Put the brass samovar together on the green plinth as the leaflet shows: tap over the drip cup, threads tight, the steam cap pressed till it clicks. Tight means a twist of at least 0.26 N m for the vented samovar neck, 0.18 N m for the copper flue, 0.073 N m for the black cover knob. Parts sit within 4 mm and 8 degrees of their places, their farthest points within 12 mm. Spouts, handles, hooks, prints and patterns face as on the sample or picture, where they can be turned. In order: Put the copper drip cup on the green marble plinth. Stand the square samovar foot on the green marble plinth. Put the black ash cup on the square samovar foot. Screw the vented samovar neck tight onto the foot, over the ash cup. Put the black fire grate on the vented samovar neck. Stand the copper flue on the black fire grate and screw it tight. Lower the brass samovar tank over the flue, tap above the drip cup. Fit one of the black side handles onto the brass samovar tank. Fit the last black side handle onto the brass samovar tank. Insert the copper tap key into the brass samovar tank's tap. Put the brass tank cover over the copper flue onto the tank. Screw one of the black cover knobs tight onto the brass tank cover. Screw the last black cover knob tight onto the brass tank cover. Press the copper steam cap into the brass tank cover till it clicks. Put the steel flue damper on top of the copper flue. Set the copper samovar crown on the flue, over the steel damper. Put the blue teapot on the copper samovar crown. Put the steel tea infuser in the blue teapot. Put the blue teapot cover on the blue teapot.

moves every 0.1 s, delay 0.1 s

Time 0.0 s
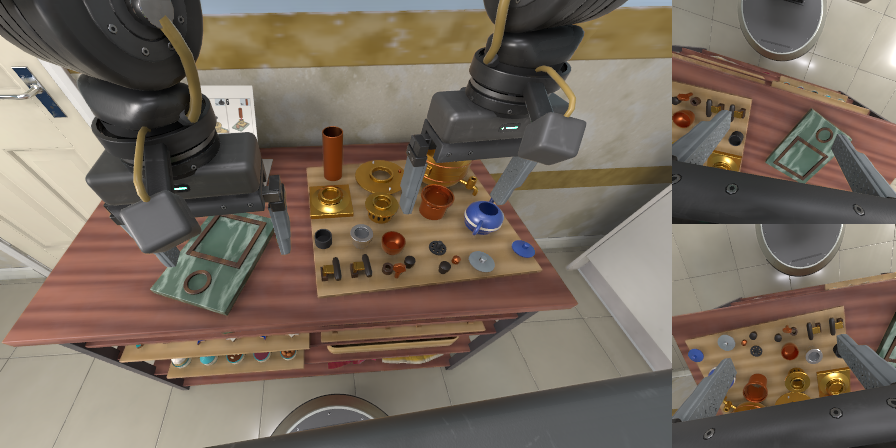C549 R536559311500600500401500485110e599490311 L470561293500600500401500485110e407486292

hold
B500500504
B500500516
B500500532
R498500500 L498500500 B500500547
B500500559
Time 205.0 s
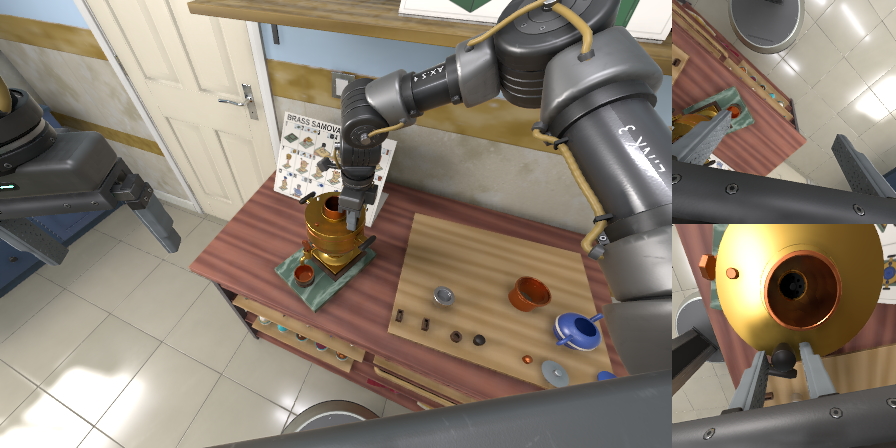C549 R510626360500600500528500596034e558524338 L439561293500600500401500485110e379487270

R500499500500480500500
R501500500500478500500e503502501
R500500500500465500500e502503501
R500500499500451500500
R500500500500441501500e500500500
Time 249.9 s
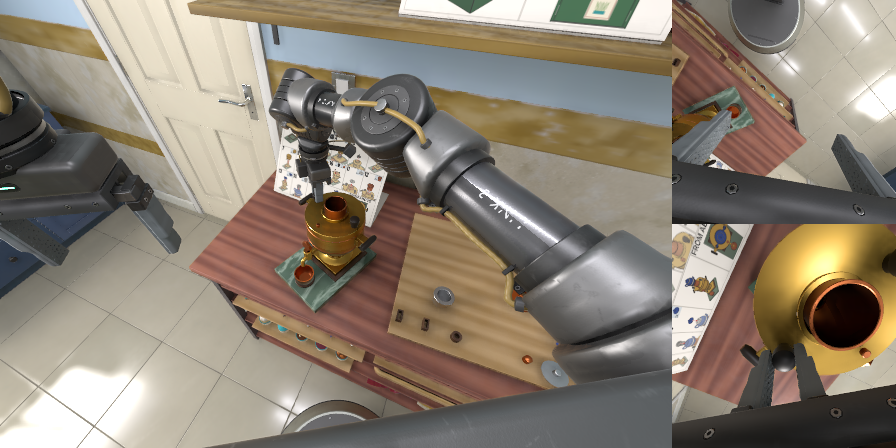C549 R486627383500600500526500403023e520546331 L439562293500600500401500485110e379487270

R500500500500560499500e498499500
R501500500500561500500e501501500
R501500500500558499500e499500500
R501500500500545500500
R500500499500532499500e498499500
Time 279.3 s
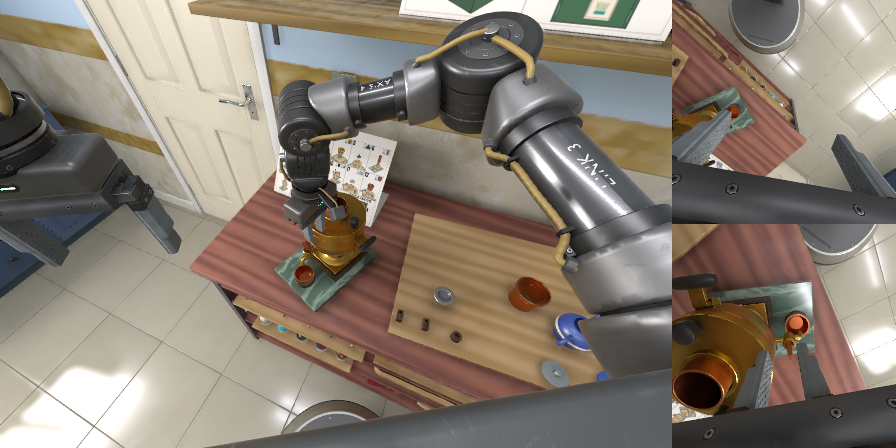C549 R489622347500600500440500420030e546531338 L439562293500600500401500485110e379487270

R558494479499490499500e551477497
R559497480499491499500e552482495
R560501480499491499500e555492495
R560503481499491500500e557498493
R560506483499490500500
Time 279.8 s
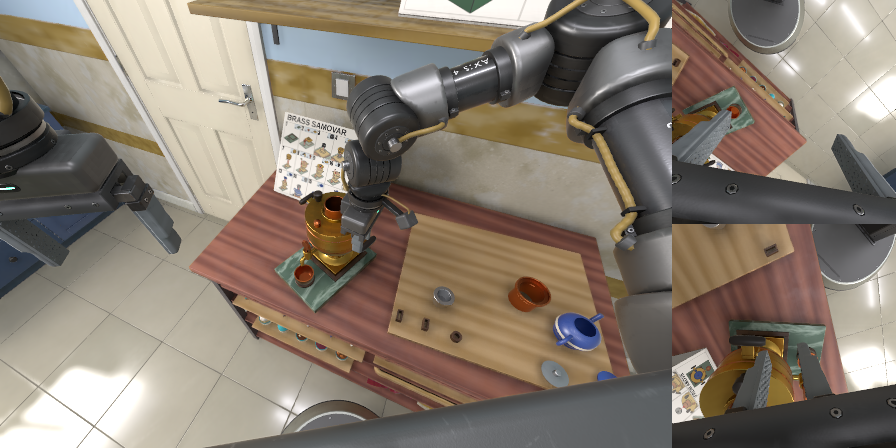C549 R516618337500600500454500411030e572523338 L439562293500600500401500485110e379487270

R560508484499491500500
R560510484500491499500
R559511484500491499500
R558513484500491499500e555511479
R557515484500491500500e554514475
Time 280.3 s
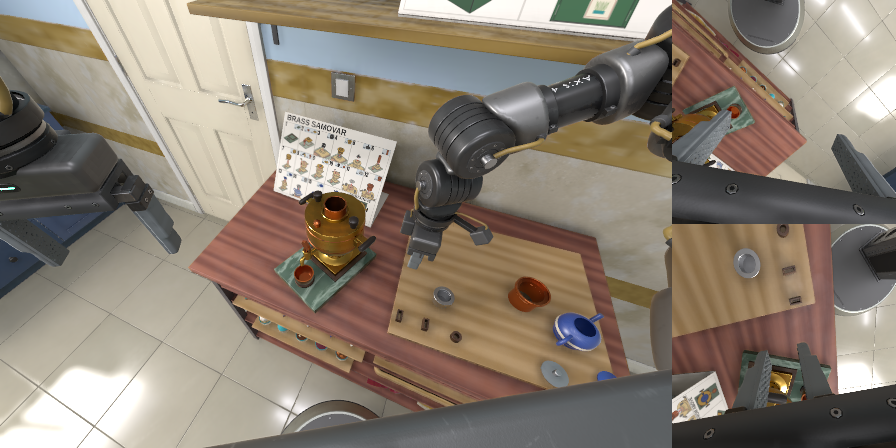C549 R544622330500600500468500405030e599526332 L439562293500600500401500485110e379487270

R556517483500492500500e554516471
R555518482500492500500e554524467
R555520481500492499500
R554521480500491499500
R552524479500491499500
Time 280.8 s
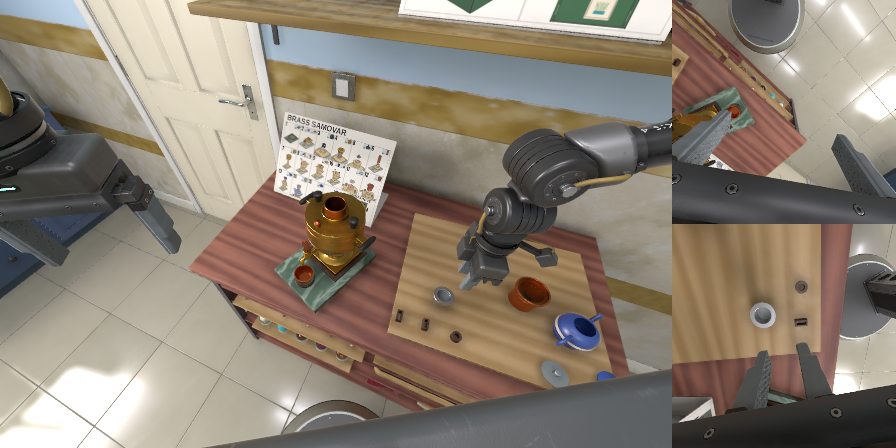C549 R571630322499600500482500402030e626536317 L439562293500600500401500485110e379487270

R551525477500491500500
R550526476500492500500
R549528475500492500500
R547530474500492499500
R545531473500492499500
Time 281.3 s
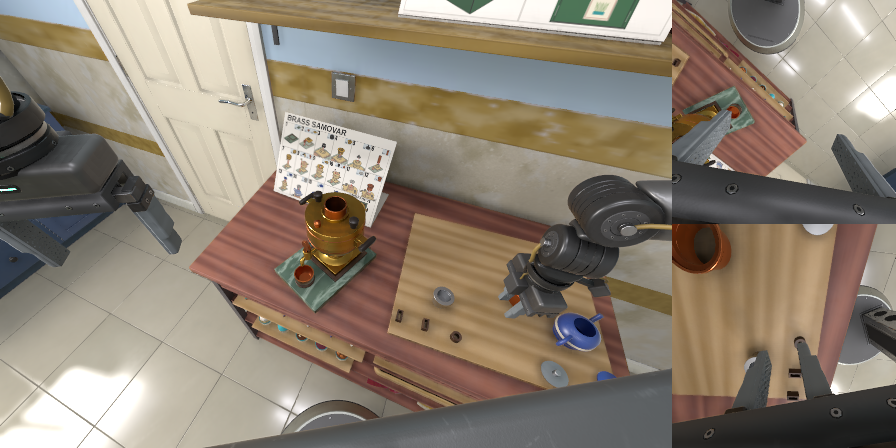C549 R595643311499600500496500400030e647548292 L439562293500600500401500485110e379487270

R544532472500492499500
R542532472500492500500
R541533470500491500500
R539534469500491500500e509503458
R535531472501492500500e506499469
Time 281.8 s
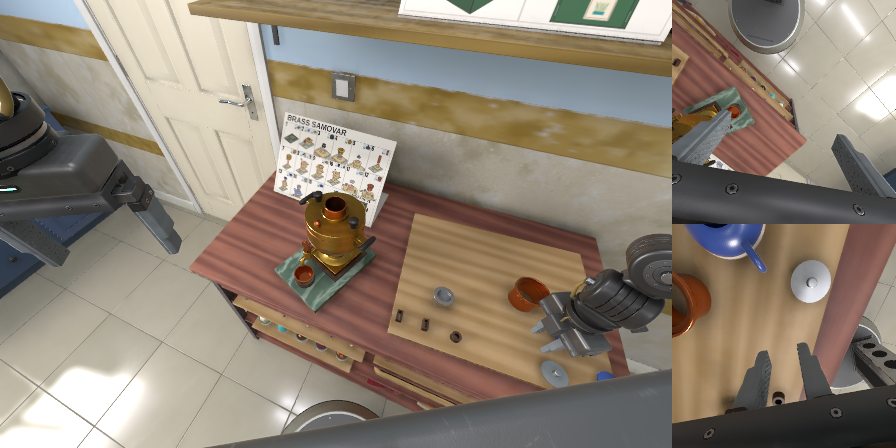C549 R616658298500600500509500400030e657556267 L439562293500600500401500485110e379487270

R529527475501494500500e503496479
R520519483500496500500e501497489
R512511489500497500500e500498496
R506506495
R504505495
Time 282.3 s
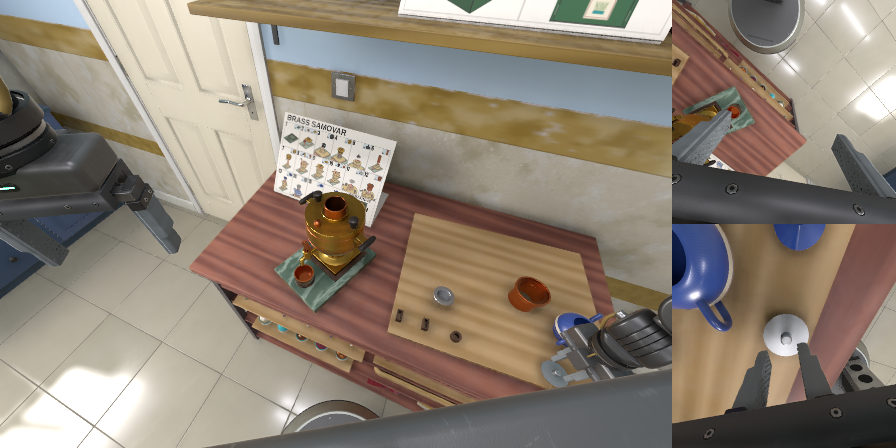C549 R629670289500600500519500402030e658554258 L439562293500600500401500485110e379487270

R502503498
hold
hold
hold
R499507501500499499500
R499515502
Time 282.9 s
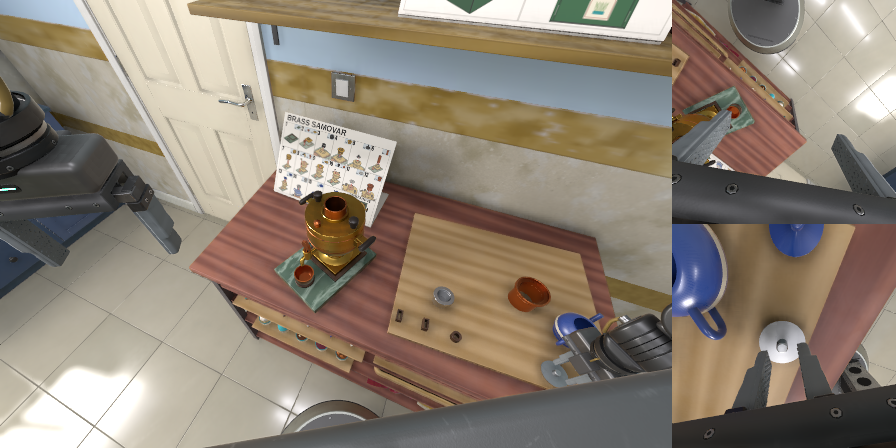C549 R630671287500600500519500402030e658554257 L439562293500600500401500485110e379487270

R499519501
R500515501
R500509500
hold
R500500499
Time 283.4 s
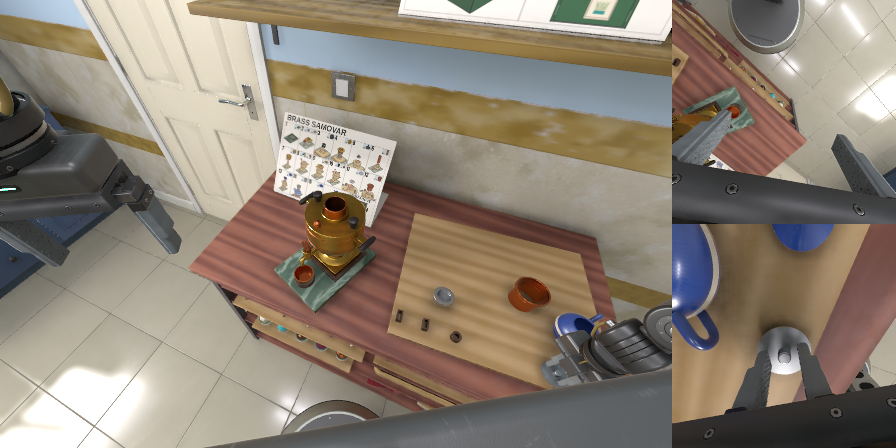C549 R630678288501600500520500402030e657557263 L439562293500600500401500485110e379487270

R500499499501500500470
hold
R500500500
hold
hold
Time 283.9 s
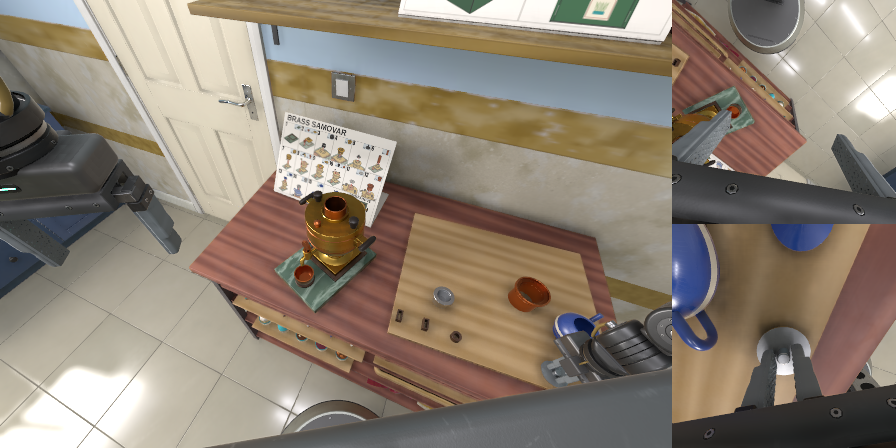C549 R630678288501600501520501402013e657557263 L439562293500600500401500485110e379487270

hold
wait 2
R498493502
R494486505
R484476512
R474471519499499500500
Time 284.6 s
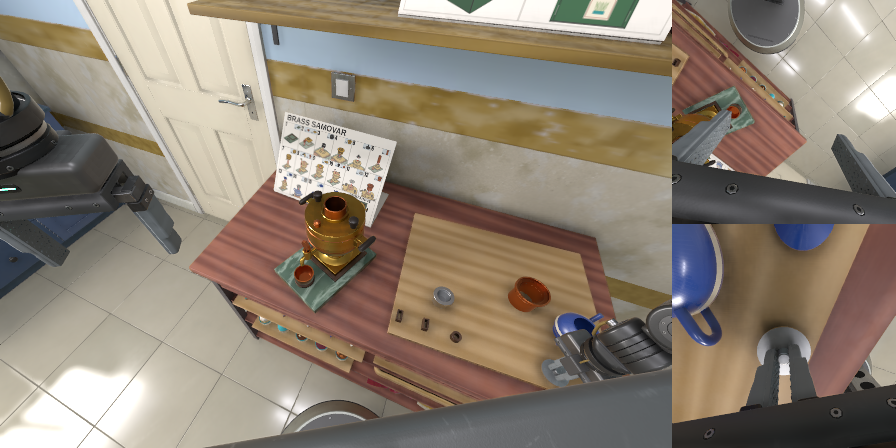C549 R629675288500600501520501402012e657556262 L439562293500600500401500485110e379487270

R466466526
R462465530
R460465531
R459466531500499500500
R459467530
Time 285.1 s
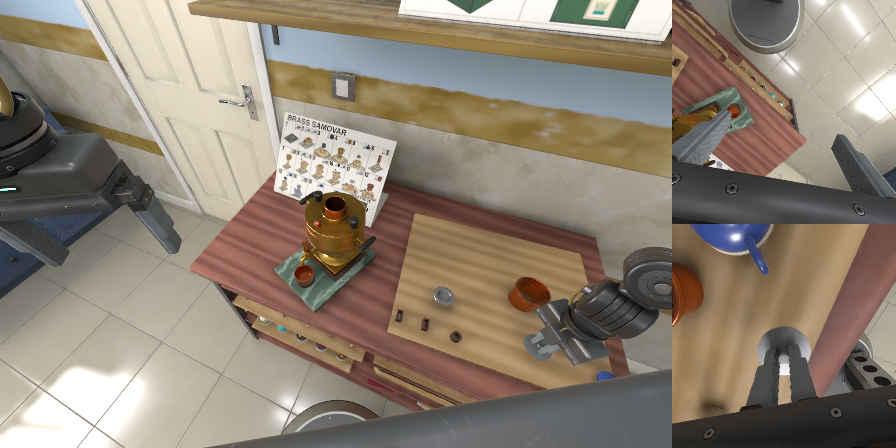C549 R614660300500600500521500402012e656557271 L439562293500600500401500485110e379487270

R458467530
R458468530
R457468531e474486555
R457469531500499500500e468475556 Le500501501
R457469531e463466554
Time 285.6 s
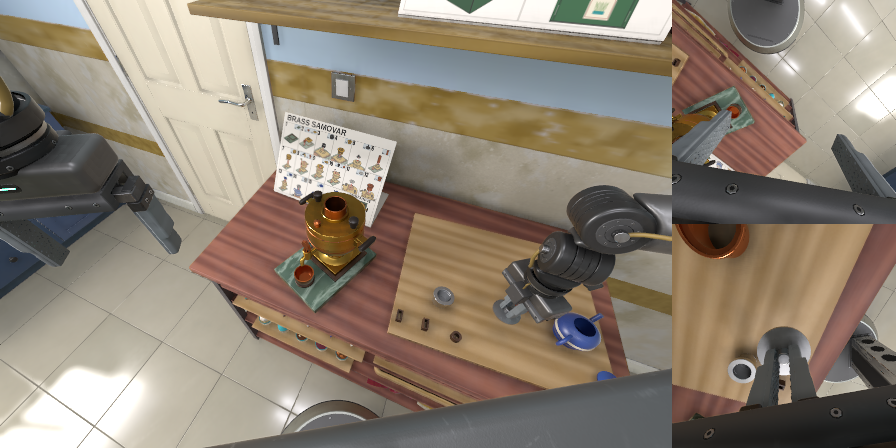C549 R594644314500600500522500402012e646555294 L439562293500600500401500485110e379487270

R457470530e460462549
R456471531e458461544
R456472531e457467538
R455473531500499500500e456472534
R454473531e453469530
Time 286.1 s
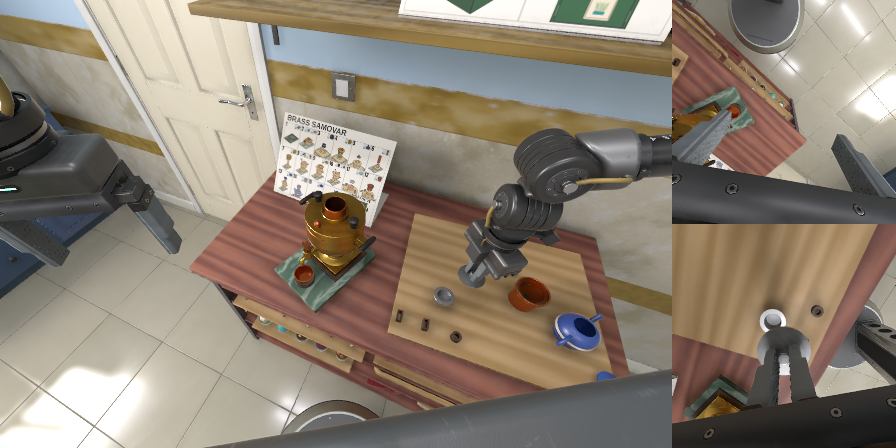C549 R573630328501600500523500403012e627538317 L439562293500600500401500485110e379487270

R454474531e455468525 L500500500
R453475531e454474522
R452476531500499501500e453482520
R452478531e453485518
R452480532e452486516
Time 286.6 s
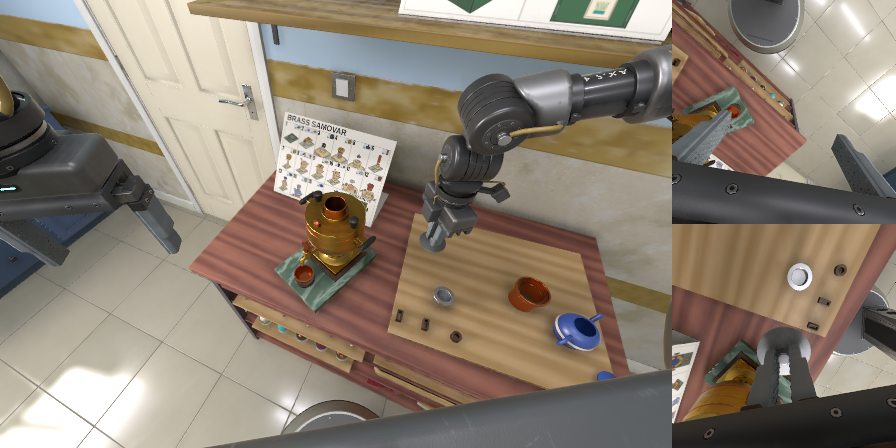C549 R553619341501600500524500403012e604525329 L439562293500600500401500485110e379487270

R451483531501499500500
R450485531
R448488530
R448491530
R447497529500499501500
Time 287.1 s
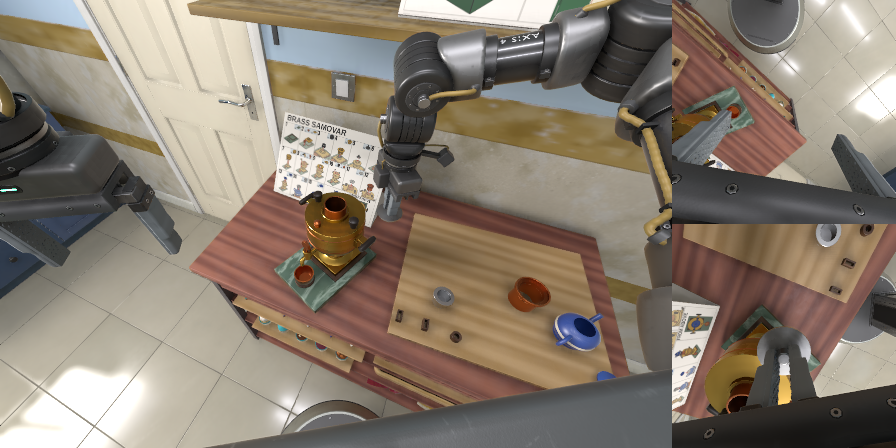C549 R527610357501600500525500403012e580521336 L439562293500600500401500485110e379487270

R447503529
R452510525501499500500
R458515520
R470515514501499500500
R481513509
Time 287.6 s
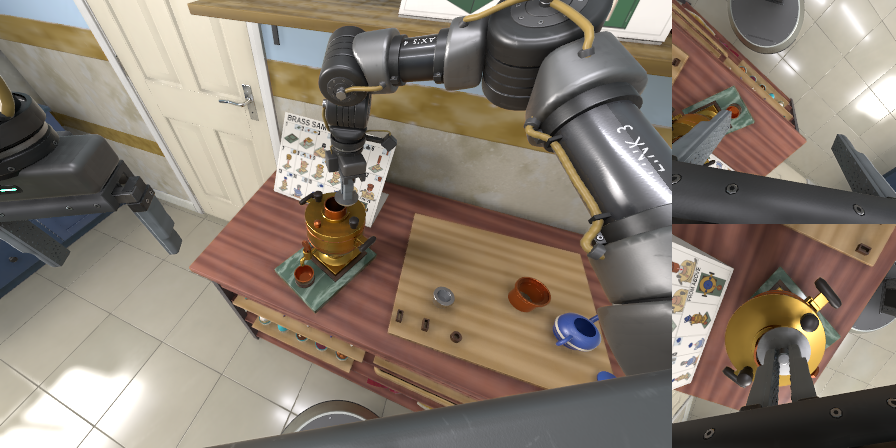C549 R503612370501600500526500404012e552525338 L439562293500600500401500485110e379487270

R492507504
hold
hold
hold
hold
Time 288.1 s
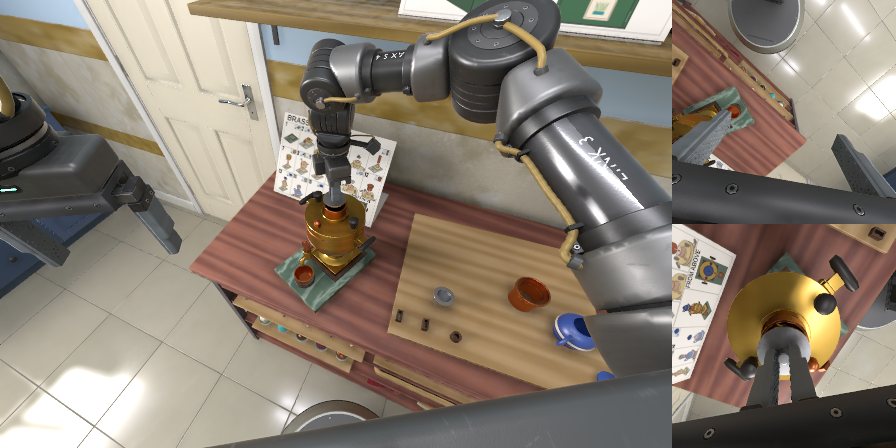C549 R497616372500600500527500404012e546529338 L439562293500600500401500485110e379487270

R500501500
R501503500
R502505500e501500500
R502505499
R501505499
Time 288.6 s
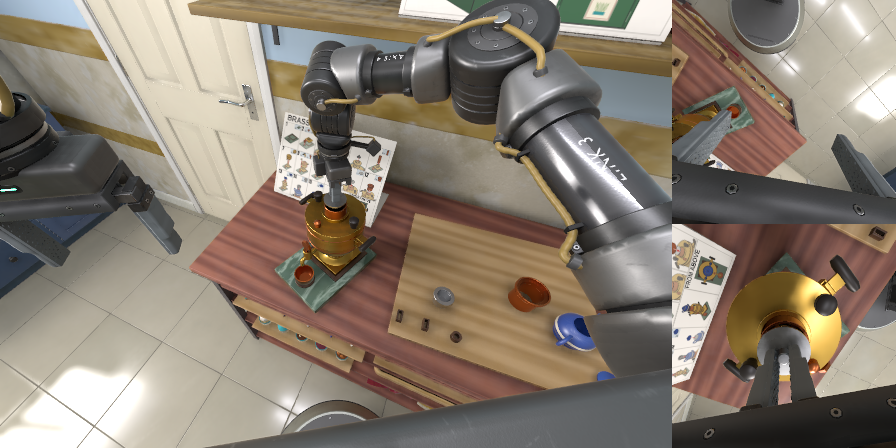C549 R498616372500600500527500404012e546529338 L439562293500600500401500485110e379487270

R500505499
R500505500
R500505500
R500505500
R500505499
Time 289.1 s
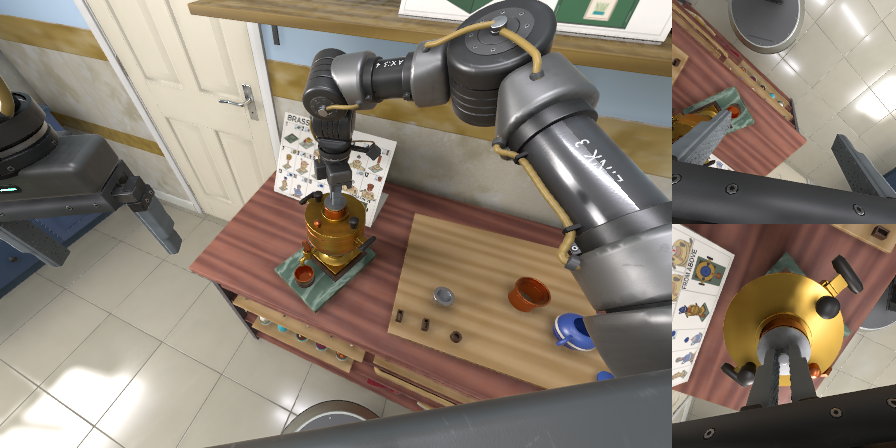C549 R498619372500600500527500404012e546530338 L439562293500600500401500485110e379487270

R500505499
R500500500
hold
hold
hold
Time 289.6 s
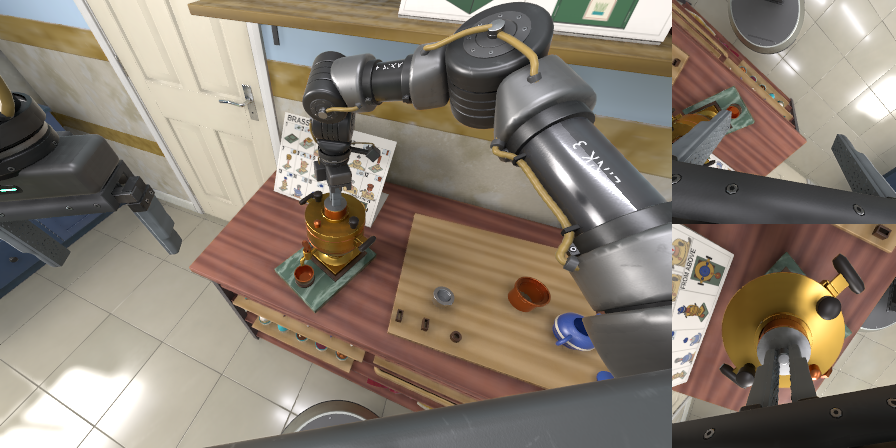C549 R498620372500600500527500404012e546531338 L439562293500600500401500485110e379487271

hold
hold
R500500500500500500513
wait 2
R501499500
hold
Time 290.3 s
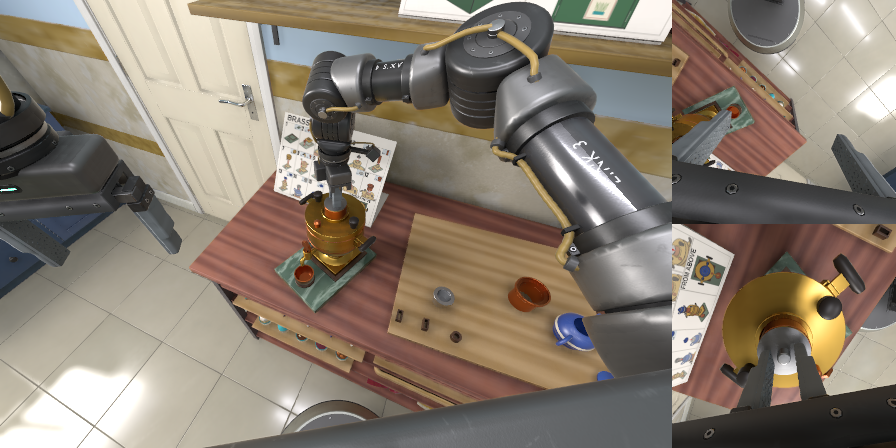C549 R498620372500600500527500404025e546531338 L439562293500600500401500485110e379487270

R502493499
R503483498
R515476495
R532477490500499500540
R548485485500499500540
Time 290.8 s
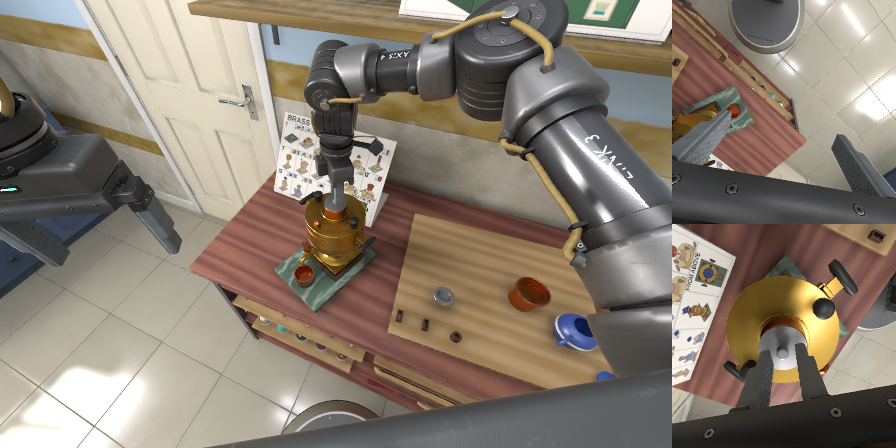C549 R499616371500600500527500404025e549527338 L439562293500600500401500485110e379487270

R557493483500498500540
R559502482499499500540e561494496
R558507483499499500540
R557511483499499500536
R555513482
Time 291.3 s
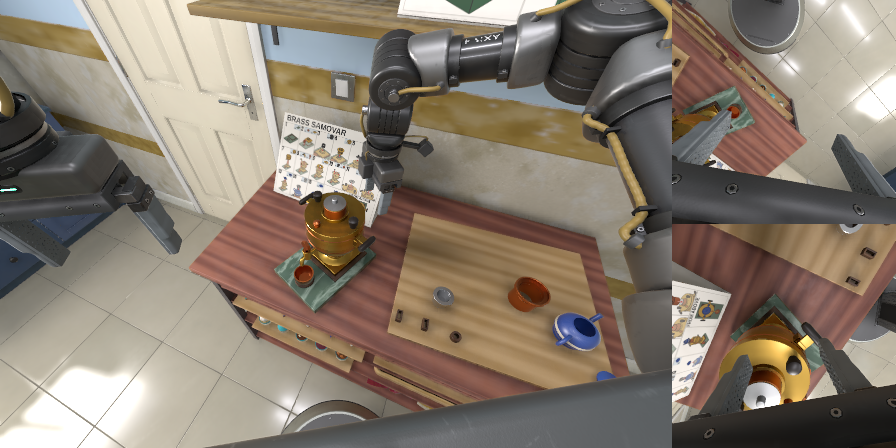C549 R525612364500600501529500404080e576523337 L439562293500600500401500485110e379487270

R555515482500499500500
R556517482500499500500e551508484
R556519483
R556520483499499500500
R555521483
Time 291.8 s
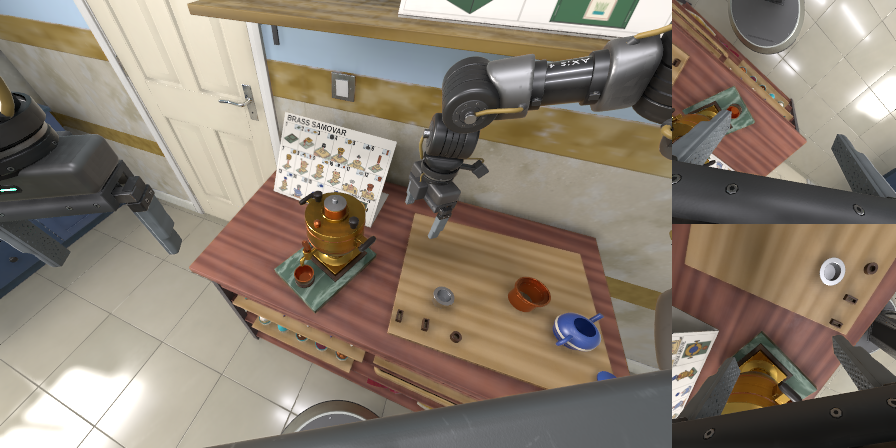C549 R552619356500600501531501405101e602526331 L439562293500600500401500485110e379487270

R553521484500499499500
R553522484500499499500
R554523484e540514472
R553524484500499500500e538514470
R552525484500499500500e536521469
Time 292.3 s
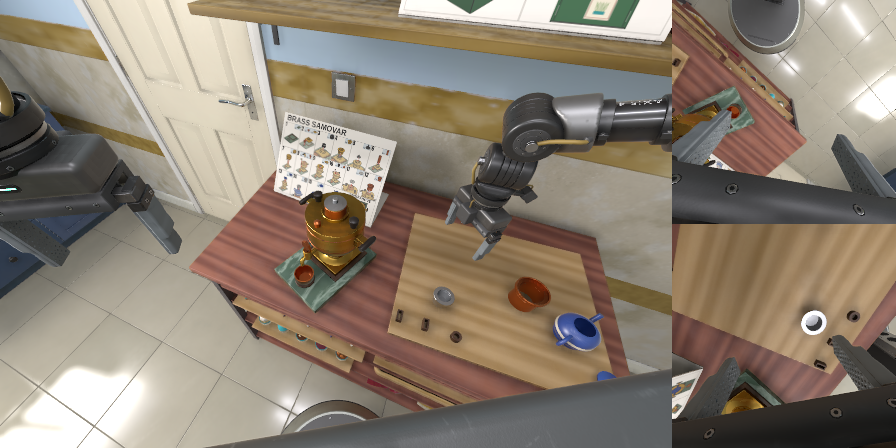C549 R578630349500600500532500405101e624534319 L439562293500600500401500485110e379487270

R552526484500498500500e538527465
R552527484e532525466
R552528485e528524466
R552529485e526522466
R550528485500499500500e523521467
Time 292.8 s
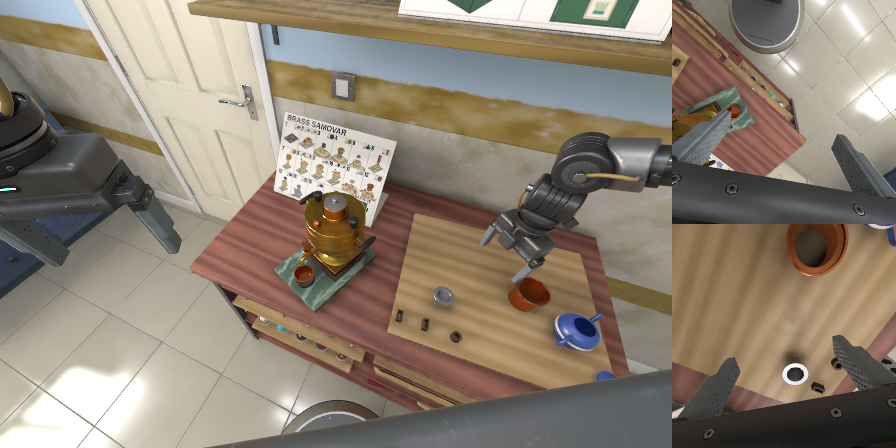C549 R600641342500600500534500406101e640545303 L439562293500600500401500485110e379487270

R551529485e518520469
R547530487
R542527489500499500500
R532522492
R522516494
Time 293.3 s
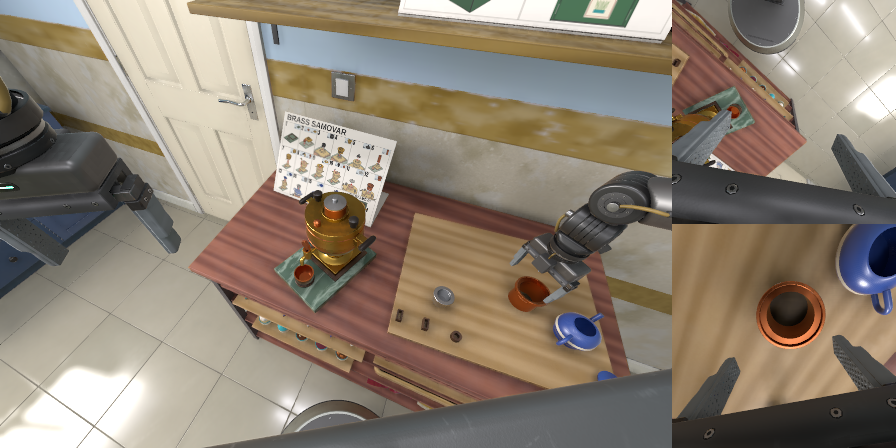C549 R624655336500600499535500406101e648553290 L439561293500600500401500485110e379487270

R511509497501500499500
R504503499
hold
hold
R499508502500499500500
